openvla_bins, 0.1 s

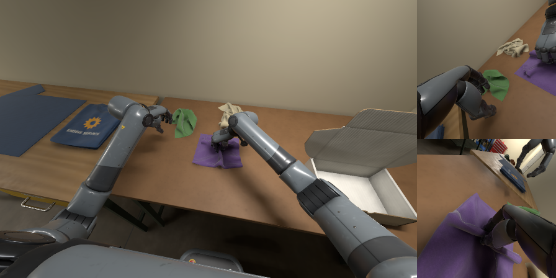R 54 54 759, 2 66 75, -99 -10 11, 0, tips 16 36 125, 24 53 126, 6 52 126, -13 48 121. L -198 -61 685, 6 56 82, -40 77 -50, 41, tips 17 -18 124, 26 -75 124, 6 -76 125, -15 -75 121. Base. Head 9 49. Camera 625, 0 -66 -75

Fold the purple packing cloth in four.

128 125 124 128 128 128 1 128 128 128 128 128 128 128 128 128 128 128 128 128 128 128 128 128 128 108 128 128 128 128 128 128 128 128 128 128 128 128 128 128 128 128 128
